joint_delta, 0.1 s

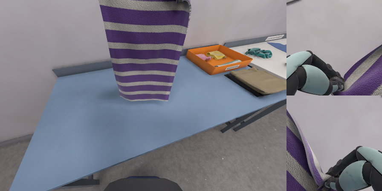R joints 114 68 -55 108 71 -77 84, 592 -106 1293, 71 19 -68, 66 17 73, 0, tips 12 33 105, 18 43 106, 2 42 105. L joints 103 57 -32 102 73 -88 71, 596 114 1324, 71 -20 -68, -65 19 -74, 0, tips 13 -36 105, 19 -42 105, 3 -40 106. Torso joints 178. Base. Head 0 36. Camera 191 0 1293, 67 0 -74, 0 -100 0

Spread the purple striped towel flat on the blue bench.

R505497507482496511482500t507539475i496472483m503486491 L517493499485495492504500t506462475i494527483m501514491 B500500500 E500499
